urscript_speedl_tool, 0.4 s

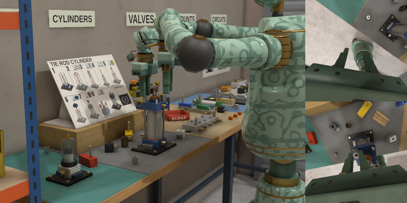R -29 281 1573, 0 100 0, 55 0 84, 17. L 50 221 1322, 0 100 1, 21 -1 98, 44. Base. Camera 506, 0 20 98, 100 0 0

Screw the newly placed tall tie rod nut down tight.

speedl(in_tool([0.000, 0.002, 0.000, 0.01, 0.01, 0.51]), a=5) # right
rq_move(239) # right
speedl(in_tool([0.000, 0.000, 0.000, 0.00, 0.00, 0.00]), a=5) # left
rq_move(153) # left
set_base([0.000, 0.000, 0.000])
